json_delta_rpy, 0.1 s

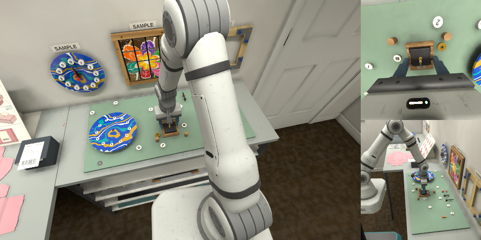R 489 136 59, 1 -1 -100, -11 99 -1, 64. Base. Head -7 53. Camera -2 141 748, 59 -7 -80, -12 -99 0

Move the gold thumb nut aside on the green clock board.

{"arm": {"position": {"x": -1.8, "y": 4.4, "z": 15.3}, "rotation": {"roll": 0.1, "pitch": 0.4, "yaw": 3.0}, "grip": 0.26}}
